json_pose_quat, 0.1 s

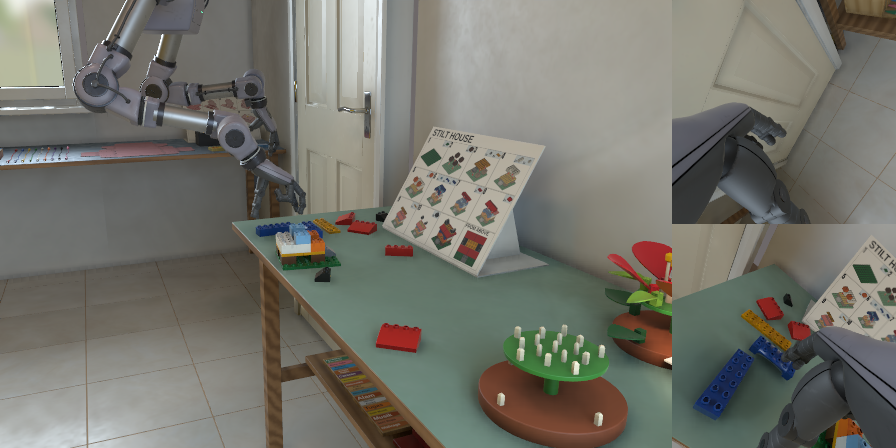R 275 -316 76, -1 1 -100, 95 31 0, 96, tips 15 -11 123, 26 104 125, 5 106 125, -11 40 66, -27 37 59. L 218 359 152, -47 26 -85, -88 -3 48, 96, tips 15 12 123, 26 -105 124, 5 -106 125, -16 -106 122, -39 -101 104. Base. Camera 254 -1757 428, 11 96 -26, 99 -12 0
{"right": {"position": [0.275, -0.316, 0.076], "rotation": [0.004, -0.589, -0.808, -0.001], "gripper": 0.096, "thumb": [0.015, -0.011, 0.123], "index": [0.026, 0.104, 0.125], "middle": [0.005, 0.106, 0.125], "ring": [-0.011, 0.040, 0.066], "little": [-0.027, 0.037, 0.059]}, "left": {"position": [0.218, 0.359, 0.152], "rotation": [0.082, 0.665, -0.693, -0.265], "gripper": 0.096, "thumb": [0.015, 0.012, 0.123], "index": [0.026, -0.105, 0.124], "middle": [0.005, -0.106, 0.125], "ring": [-0.016, -0.106, 0.122], "little": [-0.039, -0.101, 0.104]}, "base": [0.000, 0.000, 0.000]}

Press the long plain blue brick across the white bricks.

{"right": {"position": [0.269, -0.299, 0.072], "rotation": [0.004, -0.581, -0.814, -0.001], "thumb": [0.015, -0.012, 0.123], "index": [0.025, 0.105, 0.125]}, "left": {"position": [0.218, 0.358, 0.152], "rotation": [0.083, 0.665, -0.693, -0.264], "little": [-0.040, -0.102, 0.103]}}
